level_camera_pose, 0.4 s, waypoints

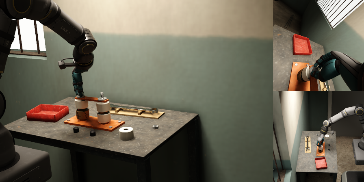R -217 413 1420, 2 100 -1, -32 1 95, 14, tips 15 27 104, 21 51 105, 4 55 106. Base. Camera 1319, -2 28 96, 100 6 0
R446603605502600499468501595014t500500500i500500500m500500500 B500500500

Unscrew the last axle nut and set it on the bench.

R446603605500600500402500521000t500521491i498489496m500487494
